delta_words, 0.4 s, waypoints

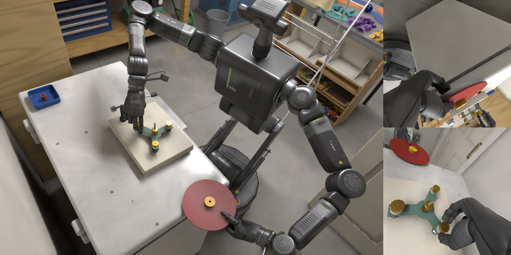R -119 811 707, 0 100 0, -2 0 -100, 27, tips 15 26 125, 24 67 126, 6 68 126, -10 41 66, -21 39 59. L 203 900 386, -75 -24 62, 18 -97 -15, 10, tips 15 -35 124, 23 -59 125, 6 -60 125, -10 -43 56, -22 -41 51. Base. Camera 1756, 8 75 65, 99 -10 0

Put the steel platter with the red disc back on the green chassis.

R away 1 cw 1 close 2t500503500i500497500m500497500r500500500l501500500 L up 2 away 1 tipleft 1 close 10t507455472i495531482m499525486r500500500l501501501 B501500500
